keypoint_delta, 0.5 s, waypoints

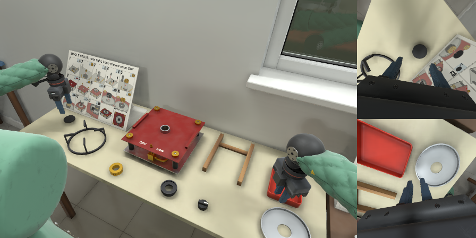R 337 640 412, 0 100 0, 15 0 -99, 20. L -518 634 867, 0 100 0, 1 0 100, 71. Base. Camera 731, 1 63 78, 100 -2 0

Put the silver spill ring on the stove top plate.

R500500500 L492508504498500500500500501 B500500501
